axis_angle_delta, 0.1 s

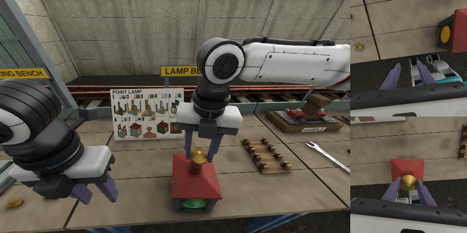R 349 -113 242, 0 0 -100, -30 -95 0, 52. L 294 155 209, 0 1 -100, -9 -100 0, 54. Base. Head -9 37. Camera 156 -13 544, 79 -12 -61, -15 -99 0

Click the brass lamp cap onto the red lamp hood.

right position: -0.2 0.4 -0.1; rotation: 1.00 0.07 0.01 0.4; gripper: 4.2
left position: 0.0 0.0 0.0
base: 0.0 0.0 0.0
head: -0.1 0.0
